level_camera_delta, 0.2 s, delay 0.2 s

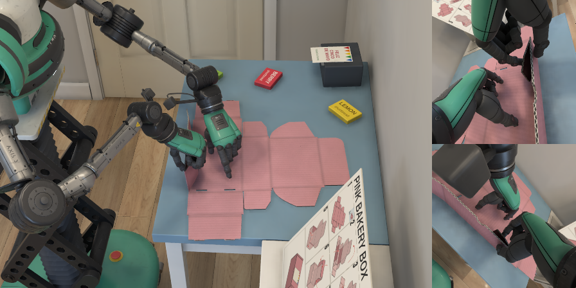R -121 1169 1205, -7 100 -1, 98 8 19, 7, tips 15 31 123, 16 61 124, 7 44 71, -10 40 63, -21 40 57. L -48 1215 1264, 1 100 -1, -45 1 89, 60, tips 14 5 124, 15 -96 126, 6 -43 72, -10 -41 64, -21 -39 58. Base. Camera 2080, -3 67 74, 100 5 0

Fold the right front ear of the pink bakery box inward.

R500501500501500499494t501507499i500495499m500500495r500500496l500500497 L498521505501500501485t501485502i501512501m500500498r500500498l500500498 B500500500
